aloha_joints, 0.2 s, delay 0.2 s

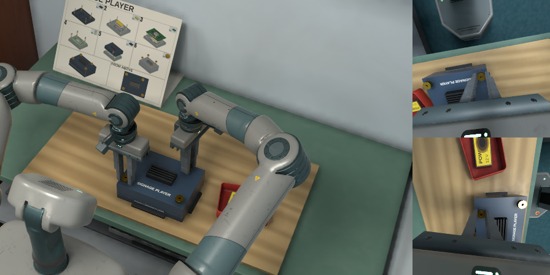R joints 116 18 -113 92 -66 75 166, 617 -55 893, 0 0 -100, -99 17 0, 22. L joints 100 29 -86 117 -79 94 -92, 500 85 892, 0 0 -100, 2 100 0, 24. Torso joints 541. Base. Camera -455 -482 2214, 65 23 -72, 40 -91 7
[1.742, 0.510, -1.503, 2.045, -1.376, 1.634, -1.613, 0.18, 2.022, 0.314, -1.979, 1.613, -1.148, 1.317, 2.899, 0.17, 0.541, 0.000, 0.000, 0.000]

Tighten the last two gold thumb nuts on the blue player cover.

[1.762, 0.508, -1.528, 2.043, -1.367, 1.614, -1.196, 0.30, 2.019, 0.314, -1.975, 1.612, -1.150, 1.321, 2.875, 0.27, 0.541, 0.000, 0.000, 0.000]
